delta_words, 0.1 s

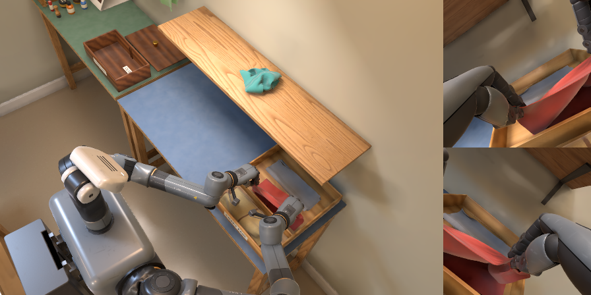R 319 1286 623, 27 91 31, 62 -41 67, 0, tips 13 39 124, 24 48 124, 6 52 125, -13 47 121. L 196 1306 741, 40 90 16, -69 41 -60, 0, tips 15 -43 122, 24 -50 125, 6 -51 126, -13 -48 121. Base. Camera 2259, 4 82 57, 100 -5 0

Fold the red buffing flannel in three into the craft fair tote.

R down 1 near 1t509533483i498481491m500490495r500501500 L left 1 tipaway 0t507471485i498520490m500513493r500500500 B500500500
